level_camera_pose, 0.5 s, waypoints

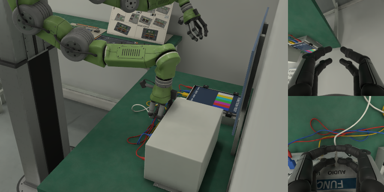R 81 681 923, -3 100 2, 45 0 89, 0, tips 18 -5 130, 18 5 130, -18 10 130, -18 -9 130. L 314 577 1502, 47 74 -48, 72 0 69, 20, tips 18 18 147, 18 -18 147, -18 -18 147, -18 18 146. Base. Camera 769, 2 54 84, 100 -3 0
R520670481497600502545500589000t500500500i500500500m500500500r500500500 L579644625547574452572500569020t500500500i500500500m500500500r500500500 B500500500

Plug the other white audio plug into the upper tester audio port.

R522670480497600502546500589000t500519484i500471474m500472477r500528476 L579644625546574452572500569020i500499500
